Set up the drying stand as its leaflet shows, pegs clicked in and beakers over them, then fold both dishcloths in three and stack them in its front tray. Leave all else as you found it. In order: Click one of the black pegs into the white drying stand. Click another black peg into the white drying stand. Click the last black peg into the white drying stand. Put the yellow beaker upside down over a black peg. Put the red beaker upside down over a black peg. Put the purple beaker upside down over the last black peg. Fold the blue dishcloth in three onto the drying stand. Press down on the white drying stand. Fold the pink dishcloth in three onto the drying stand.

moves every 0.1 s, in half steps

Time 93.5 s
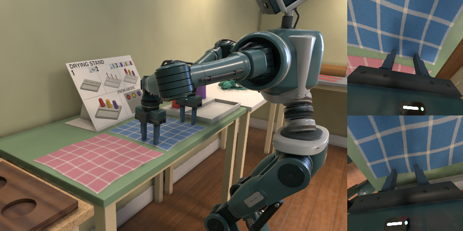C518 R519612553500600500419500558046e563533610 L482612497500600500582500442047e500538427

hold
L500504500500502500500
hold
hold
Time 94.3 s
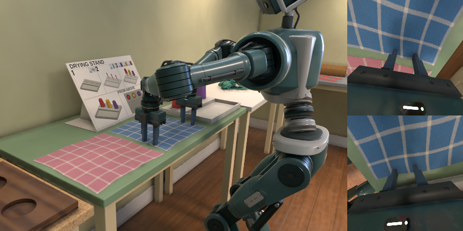C518 R518612553499600500419500559042e563533610 L482612497500600500582500442041e500539427

R500506500499502498490 L501504502500498500490
R500506500500502500490 L501504502500498500490
R500506500500502500490 L500504500500498500490
R500506500499502498490 L500504500500498500490
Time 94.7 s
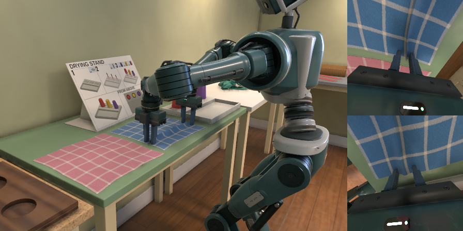C518 R518612553499600500420500560036e563533610 L482612497500600500583499444018e500539427

L500504500500498500491
R502506499502502499490 L500504500500498500492
R502506499502502499490
R500506500499502498491 L501504502500498500495
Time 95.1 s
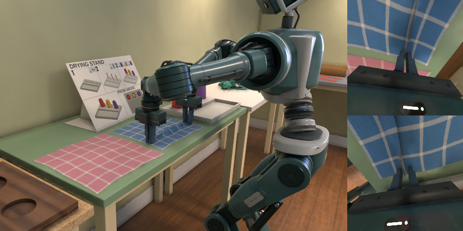C518 R518612553500600500421499561017e562533610 L482612497500600500583500445007e500539427

R501506502499502498492
R501506502500502500495
R501506502500502500500 L502504499502498499500
hold
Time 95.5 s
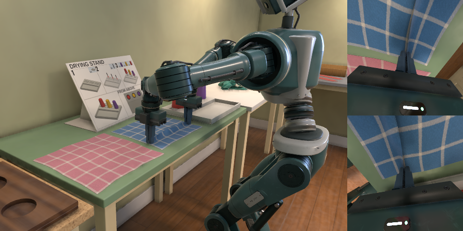C518 R518612553500600500421500562003e562533610 L482612497500600500584500446002e500539427

R501500502499496498500 L501498502500506500500
R501492502500490500500 L501490502500512500500
R498482501500492500500 L500480500500508500500e499484498
R500476500 L501476497e500488500
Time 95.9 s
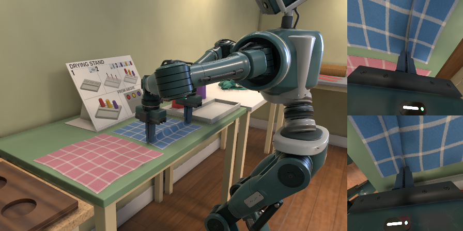C518 R518610553500600500419500558003e563533610 L482610498500600500581500442002e500537427

R500484500 L500484500e500494500
hold
hold
hold
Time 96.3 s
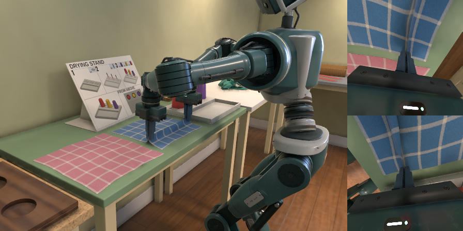C518 R518608553500600500419500558003e563531610 L482608498500600500581500442002e500536427

R498474501 L500474500
R496444501 L498444501
R496422501 L497422503
R497412503 L497412503
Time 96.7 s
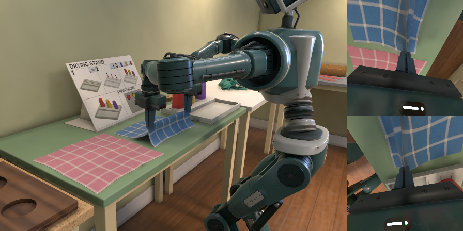C518 R518598553500600500419500558003e564526611 L482598498500600500581500442002e501534425

R495406504 L495406504
R496406501e508446499 L495406504
R496406501 L497406503
R495406504 L497406503
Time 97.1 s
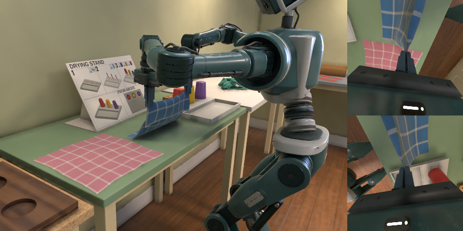C518 R517575554500600500419500558003e565515611 L481574498500600500581500442002e500530426

R498406507 L500406506
R507408513 L507408513499500498500e487468524
R523420530 L524420532
R542436547500498500500 L543436548
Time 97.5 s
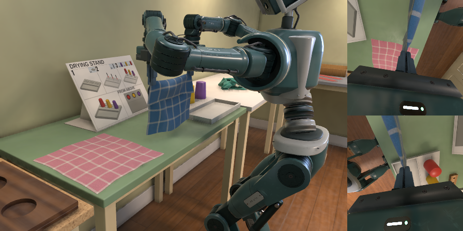C518 R519558557500600500419500558003e570506613 L482558502500600500581500442002e497523431

R558462562 L559462564500498500500
R569484569 L568484571
R573498574 L574496576
R573502574501498497500e583506560 L576498575
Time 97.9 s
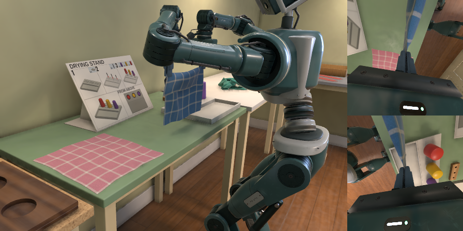C518 R533552572499600500418500558003e585505626 L496552516500600499582500443002e491519445

R573502574e587508554 L574500576501498497500
R575500573e595514551 L574502576
R575500573500498500500e598518543 L574502576
R572500572 L575500573
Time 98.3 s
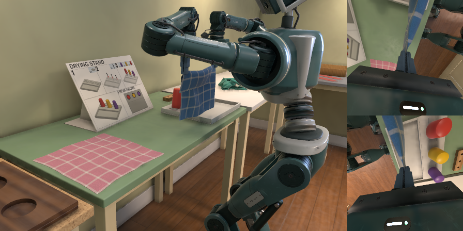C518 R551552590499600500417499556003e605508637 L514552535500600499582500443002e488515464

R572500572499498498500 L575500573502498499500
R573500574 L573500574e513476595
R575500573 L573500574e522472596
R574500571500498500500 L575498573e526482597
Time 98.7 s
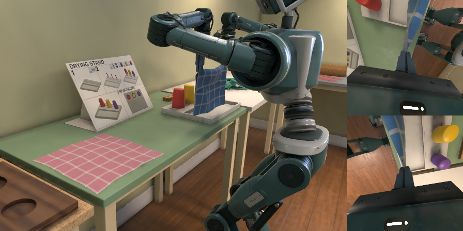C518 R567552606500600500417500556003e628514642 L530552551500600500583500444002e490510485

R570500571 L572498572502498499500e531486593
R567500567 L567500567e537486585
R553500553 L553500553
R536500536 L539500537
